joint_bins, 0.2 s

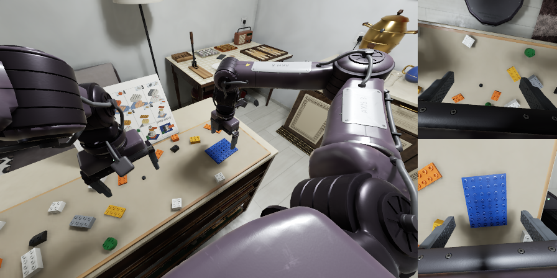R joints 117 63 -122 103 -80 10 32, 460 -349 101, 0 0 -100, -100 -10 0, 110. L joints 156 5 -130 114 -34 48 -156, 384 2 236, 0 0 -100, -7 100 0, 110. Torso joints 710. Base. Camera 119 -48 581, 57 -38 -73, -56 -83 0

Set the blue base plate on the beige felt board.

117 128 125 127 140 120 129 255 113 137 116 124 117 116 143 162 128 128 128 128
